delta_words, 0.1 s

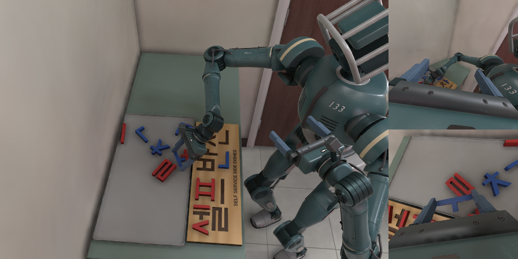R -38 1056 754, -59 77 -23, -36 0 93, 83. L 268 656 568, -45 7 89, 89 0 45, 110. Base. Camera 1946, 2 76 65, 100 -2 0

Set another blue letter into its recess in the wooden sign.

R right 10 away 8 ccw 6 close 10 L right 0 B500500500
